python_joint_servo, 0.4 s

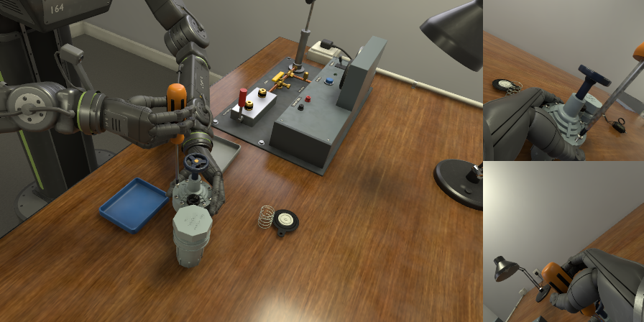R joints 23 61 -28 115 38 -13 112, 569 -206 251, 40 91 -9, 92 -40 5, 23, tips 13 21 104, 20 57 105, 5 57 105, -8 34 55, -19 34 49. L joints 50 -3 -70 58 -1 -12 126, 601 -223 70, 8 -95 -31, -100 -8 0, 72, tips 13 1 105, 18 -88 105, 3 -79 107, -10 -78 103, -23 -77 90. Torso joints 638. Camera 840 -581 566, -29 69 -67, 87 49 12
right.servo_j([0.408, 1.069, -0.487, 2.001, 0.658, -0.229, 1.951])
right.gripper.move(0.023)
right.move_thumb(0.013, 0.021, 0.104)
right.move_index(0.020, 0.057, 0.105)
right.move_middle(0.005, 0.057, 0.105)
right.move_ring(-0.008, 0.034, 0.055)
right.move_little(-0.019, 0.034, 0.049)
left.servo_j([0.871, -0.052, -1.229, 1.005, -0.013, -0.210, 2.208])
left.gripper.move(0.072)
left.move_thumb(0.013, 0.001, 0.105)
left.move_index(0.018, -0.088, 0.105)
left.move_middle(0.003, -0.079, 0.107)
left.move_ring(-0.010, -0.078, 0.103)
left.move_little(-0.023, -0.077, 0.090)
torso.move(0.638)

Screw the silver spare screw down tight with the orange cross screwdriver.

right.servo_j([1.223, 1.272, -1.474, 1.856, 0.759, 0.182, 2.102])
right.move_index(0.020, 0.056, 0.106)
right.move_middle(0.005, 0.056, 0.105)
right.move_little(-0.018, 0.034, 0.049)
left.servo_j([0.871, -0.052, -1.231, 1.003, -0.011, -0.209, 2.209])
left.gripper.move(0.057)
left.move_thumb(0.011, -0.018, 0.106)
left.move_index(0.016, -0.079, 0.107)
left.move_middle(0.004, -0.064, 0.105)
left.move_ring(-0.010, -0.077, 0.103)
